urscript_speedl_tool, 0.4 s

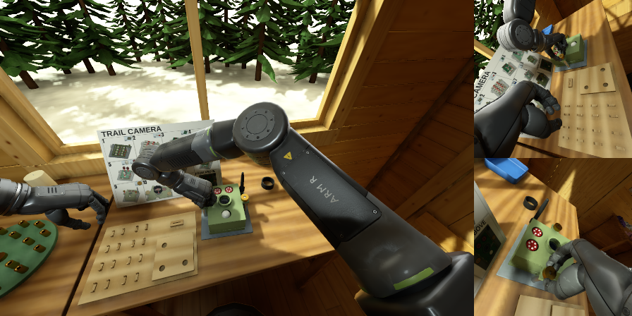R -111 479 330, 1 100 1, 100 -1 -1, 20, tips 16 29 124, 24 64 126, 6 63 125, -10 43 56, -22 41 51. L -360 392 210, 0 100 0, -73 0 -68, 13, tips 15 -33 125, 24 -61 126, 7 -61 126, -10 -41 66, -22 -39 59. Base. Camera 564, 1 65 76, 100 -1 0

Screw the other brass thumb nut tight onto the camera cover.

speedl(in_tool([0.004, 0.002, 0.000, 0.00, 0.03, 0.00]), a=5) # right
rq_move(242) # right
set_thumb([0.000, 0.000, 0.000]) # right
set_index([0.000, 0.000, 0.000]) # right
set_middle([0.000, 0.000, 0.000]) # right
set_ring([0.000, 0.000, 0.000]) # right
set_little([0.000, 0.000, 0.000]) # right
speedl(in_tool([0.000, -0.002, 0.000, 0.00, 0.00, 0.00]), a=5) # left
rq_move(223) # left
set_thumb([0.000, 0.000, 0.000]) # left
set_index([0.000, 0.000, 0.000]) # left
set_middle([0.000, 0.000, 0.000]) # left
set_ring([0.000, 0.000, 0.000]) # left
set_little([0.000, 0.000, 0.000]) # left
set_base([0.000, 0.000, 0.000])
